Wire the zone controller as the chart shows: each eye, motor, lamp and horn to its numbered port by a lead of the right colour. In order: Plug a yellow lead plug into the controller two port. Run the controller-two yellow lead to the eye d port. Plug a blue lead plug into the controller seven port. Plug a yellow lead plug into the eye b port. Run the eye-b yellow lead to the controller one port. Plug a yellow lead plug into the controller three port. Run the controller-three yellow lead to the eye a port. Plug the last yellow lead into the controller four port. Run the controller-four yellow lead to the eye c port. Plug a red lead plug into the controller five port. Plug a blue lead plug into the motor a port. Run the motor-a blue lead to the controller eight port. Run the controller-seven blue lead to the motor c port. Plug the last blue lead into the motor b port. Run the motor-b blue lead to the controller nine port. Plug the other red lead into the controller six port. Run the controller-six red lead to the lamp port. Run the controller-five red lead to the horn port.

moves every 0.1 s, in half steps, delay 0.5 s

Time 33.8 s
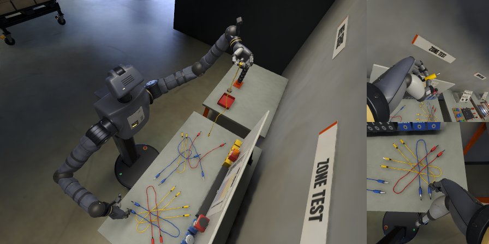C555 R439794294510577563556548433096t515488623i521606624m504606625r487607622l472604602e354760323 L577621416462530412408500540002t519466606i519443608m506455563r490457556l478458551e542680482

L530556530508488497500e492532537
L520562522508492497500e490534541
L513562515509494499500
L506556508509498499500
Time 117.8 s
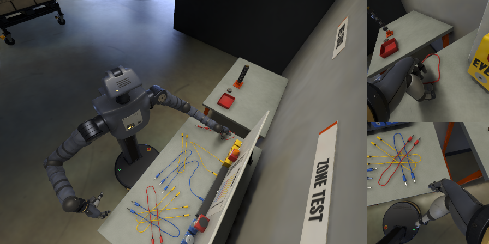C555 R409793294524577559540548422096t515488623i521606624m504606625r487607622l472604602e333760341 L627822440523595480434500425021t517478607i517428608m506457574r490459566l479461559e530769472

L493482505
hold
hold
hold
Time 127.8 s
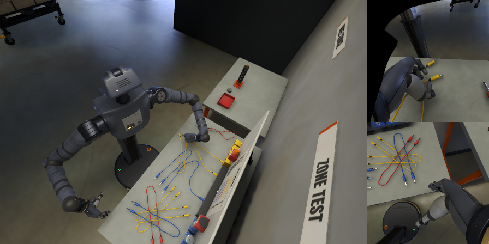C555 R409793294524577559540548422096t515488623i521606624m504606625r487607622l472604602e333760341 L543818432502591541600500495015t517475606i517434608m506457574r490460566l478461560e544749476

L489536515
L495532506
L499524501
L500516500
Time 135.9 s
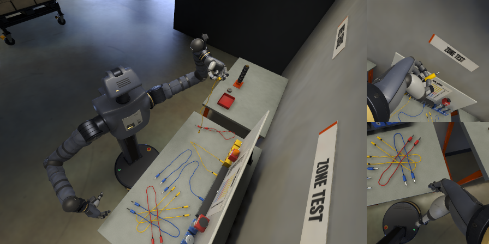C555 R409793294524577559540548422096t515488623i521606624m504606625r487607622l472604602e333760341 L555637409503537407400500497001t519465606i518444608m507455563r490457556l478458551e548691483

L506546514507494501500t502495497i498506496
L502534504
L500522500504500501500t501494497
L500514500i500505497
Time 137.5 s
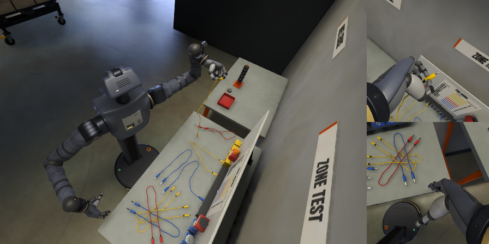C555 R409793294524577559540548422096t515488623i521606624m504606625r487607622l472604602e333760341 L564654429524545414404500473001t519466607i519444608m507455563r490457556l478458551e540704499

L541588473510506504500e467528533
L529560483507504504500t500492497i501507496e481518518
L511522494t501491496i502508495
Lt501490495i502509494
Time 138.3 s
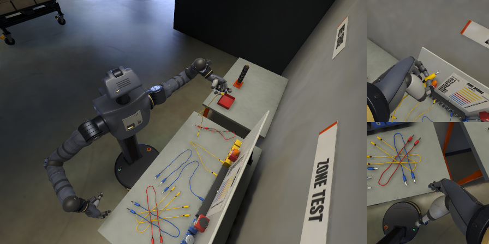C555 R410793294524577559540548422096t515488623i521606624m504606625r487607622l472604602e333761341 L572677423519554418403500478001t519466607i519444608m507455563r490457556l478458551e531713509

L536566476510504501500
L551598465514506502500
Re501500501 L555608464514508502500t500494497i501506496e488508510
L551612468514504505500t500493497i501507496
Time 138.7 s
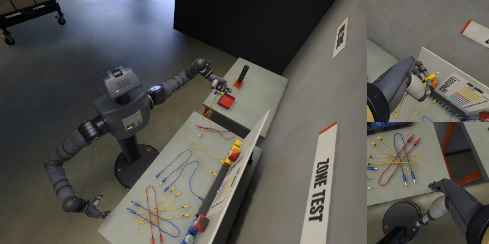C555 R409793294524577559540548422096t515488623i521606624m504606625r487607622l472604602e333761341 L572677423519554418403500477001t519466607i519444608m507455563r490457556l478458551e531713509

L543614477512496508500t500491496i501508495
L533618487510488512500t501490495i502509494
L522618496509478517500t501489495i502510494
L513620504509472519500t501488494i502512493
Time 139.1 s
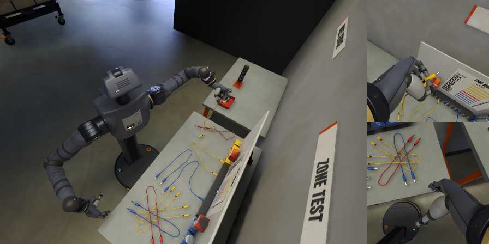C555 R409793294524577559540548422096t515488623i521606624m504606625r487607622l472604602e333761341 L580692418515560421402500481001t519466607i519444608m507455563r490457556l478458551e529714511

L510622507508468521500
L509624508505466524500
L510624509502466524500t501490495i500511493
L512620508500468524500t501491496i500510494
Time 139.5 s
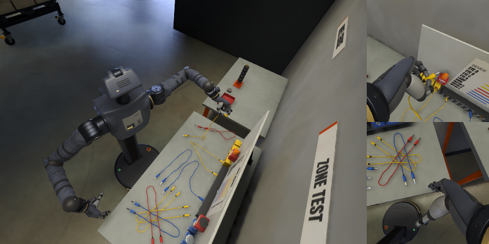C555 R409793294524577559540548422096t515488623i521606624m504606625r487607622l472604602e333761341 L588717414514567427403495477001t519465606i520444608m507455563r490457556l478458551e528714512

L514618505498472526500t501489495i498511493
L517616499496474529500t503488494i496512492
L521614498493478529500i499512492
L522612496491480527500
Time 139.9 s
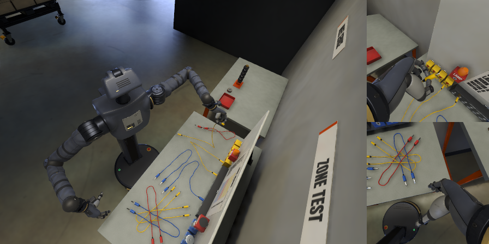C555 R409793294524577559540548422096t515488623i521606624m504606625r487607622l472604602e333761341 L591743415518573434413481454001t519465606i521444608m507455563r490457556l478458551e529712510

L525612496490480526500i502511492
L524610495487478526500e538510456
L525610493486478525500e537510450
L529600492487482520500e536516446
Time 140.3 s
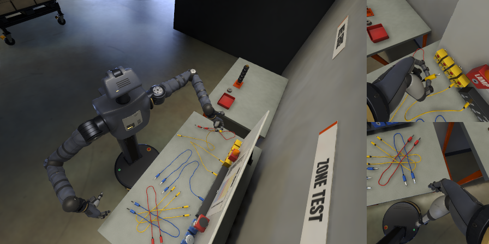C555 R409793294524577559540548422096t515488623i521606624m504606625r487607622l472604602e333761341 L594769416517575436430464439001t518465607i521444608m507455563r490457556l478458551e535712505

L533590487491486516500e536520440
L536572481493490513500e531524439
L540554477496494507500e527522441
L537540477499496501500
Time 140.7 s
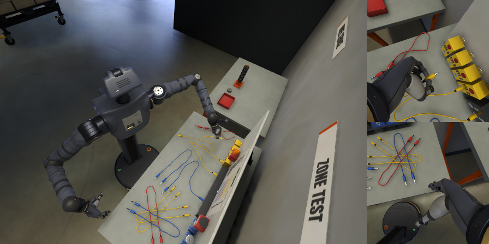C555 R409793294524577559540548422096t515488623i521606624m504606625r487607622l472604602e333760341 L599793414512572432448446434001t519465606i519444608m507455563r490457556l478458551e543714496

L532522480
L521512486
L512506492t501490495i502510494
L506502497t500494497i501506496
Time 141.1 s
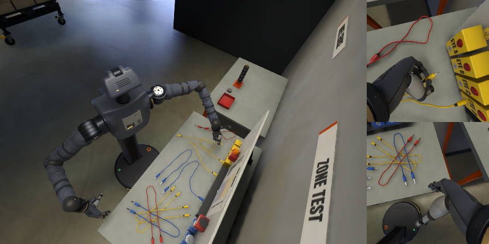C555 R409793294524577559540548422096t515488623i521606624m504606625r487607622l472604602e333760341 L606810411510569428462436433001t520465606i519444608m507455563r490457556l478458551e550718484

Lt500495498
hold
hold
hold
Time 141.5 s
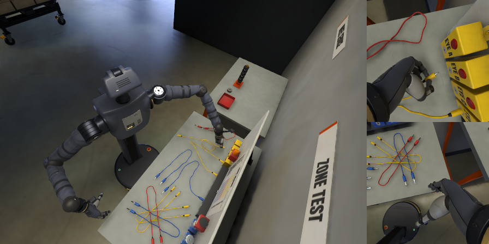C555 R409793294524577559540548422096t515488623i521606624m504606625r487607622l472604602e333760342 L612815407511568428462436433001t520465606i519444608m507455563r490457556l478458551e553722475

hold
hold
L506498500500506503500
L511498497502512504500
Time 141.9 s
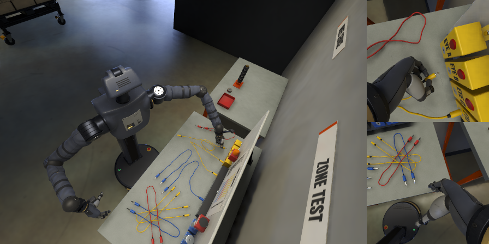C555 R409793294524577559540548422096t515488623i521606624m504606625r487607622l472604602e333760341 L613816407511568428462436433001t519466607i519444608m507455563r490457556l478458551e553722474

L518498495505520507500
L522498493505526510500
L524496492505526510500
L521496492505524507500
L518498492503518506500
L514498494
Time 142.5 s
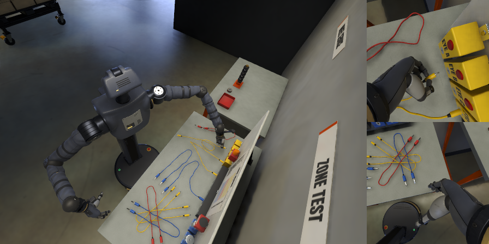C555 R409793294524577559540548422096t515488623i521606624m504606625r487607622l472604602e333760341 L614815407507569428460436434001t519466607i519444608m507455563r490457556l478458551e554722473

L510498492
L508500497
hold
hold
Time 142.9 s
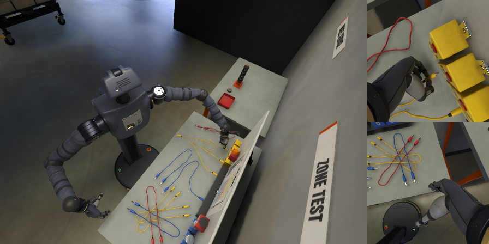C555 R409793294524577559540548422096t515488623i521606624m504606625r487607622l472604602e333760341 L618815405490571431453435440001t519466607i519444608m507455563r490457556l478458551e555725467

Lt500493497i501508496
Lt500492496i502509495
Lt500490495i502510493
Lt501489495i502511493
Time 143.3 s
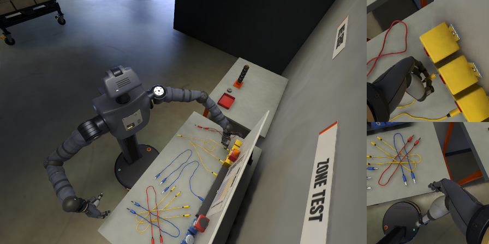C555 R409793294524577559540548422096t515488623i521606624m504606625r487607622l472604602e333760341 L620815404486572432452435442001t519466607i519444608m507455563r490457556l478458551e555727464

Lt501488494i502512492
hold
Li502512492
hold
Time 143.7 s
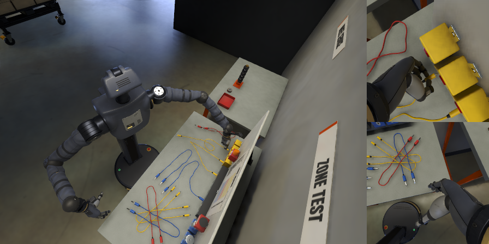C555 R409793294524577559540548422096t515488623i521606624m504606625r487607622l472604602e333760341 L620815404486572431452435441001t518466607i519444608m507455563r490457556l478458551e555727464

hold
L499498499500496497500t502493497i502509494
L501498499497490494500
L501498499495482493500
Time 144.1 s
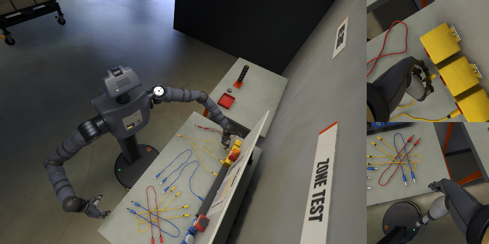C555 R409793294524577559540548422096t515488623i521606624m504606625r487607622l472604602e333760341 L620815405487572432452435441001t519465606i523443609m507455563r490457556l478458551e555727464

L503496497494478492500t501491496i502510493
L507496493495482493500t502489495i503512492
L511496491498490496500t502487494i503514491
L515496487t503486493i504515490
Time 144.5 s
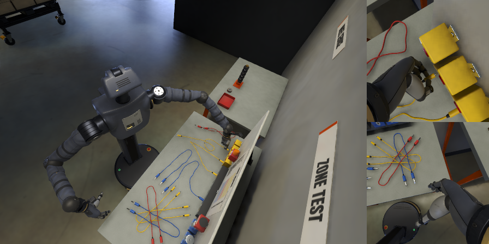C555 R409793294524577559540548422096t515488623i521606624m504606625r487607622l472604602e333760341 L620815404488572431452435441001t518465606i518444608m507455563r490457556l478458551e555727464

L516496485499498499500t503484491i504517488
L516496485t504482490i505518486
L516496485
hold
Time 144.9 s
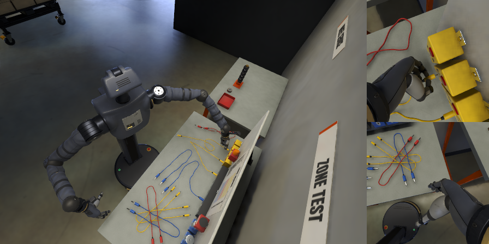C555 R409793294524577559540548422096t515488623i521606624m504606625r487607622l472604602e333760341 L621814404501570428457435437001t517465606i518444608m507455563r490457556l478458551e555725466

L512496487
hold
hold
L501496499
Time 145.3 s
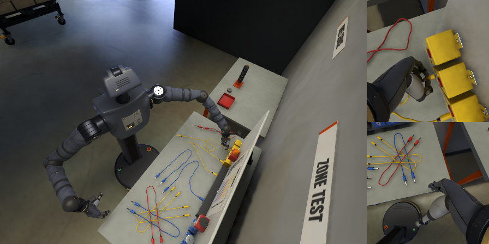C555 R409793294524577559540548422096t515488623i521606624m504606625r487607622l472604602e333760341 L622814403503570428458436436001t516465606i518443608m507455563r490457556l478458551e555726464

L496498504e502492510
L494500503e502488504
Le501498501
Lt503485492i504517488
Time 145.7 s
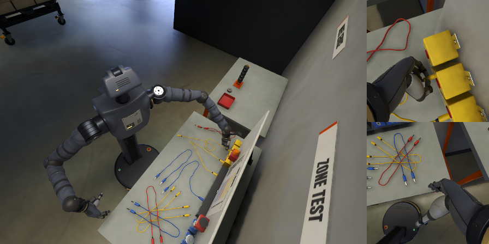C555 R409793294524577559540548422096t515488623i521606624m504606625r487607622l472604602e333760341 L623814402503569428458436436001t516465606i518443608m507455563r490457556l478458551e556726463

L497498503t503483490i504518486
Lt503485492i504517488
R500500500 Lt502487494i503514491
Lt501496498i501505497
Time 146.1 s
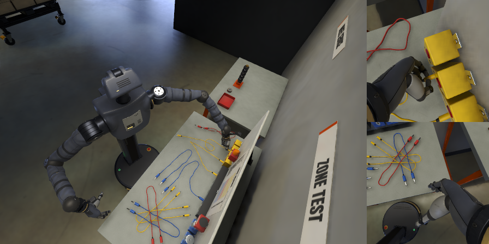C555 R409793294524577559540548422096t515488623i521606624m504606625r487607622l472604602e333760341 L623814402503569428457435437001t518465606i518443608m507455563r490457556l478458551e556725464

R497500500 L499498501t500501500i500499500
Lt500503500i500498500
L500500500t500504501i500497500
Lt500504501i499496500
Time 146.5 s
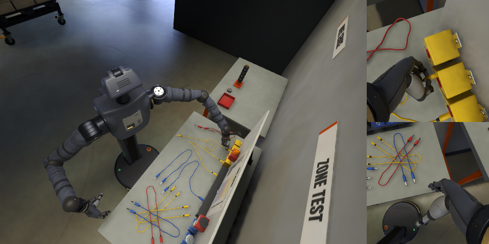C555 R410793294524577559540548422096t515488623i521606624m504606625r487607622l472604602e333761341 L623814402503569428458435437001t518465606i519443608m507455563r490457556l478458551e556725465

Lt499506500i498491499m500501505r500502504l500501504
Lt499504499i499493499m500501506l500501503
Lm500500506r500502507l501502506
Lm500500506r500500504l500500503
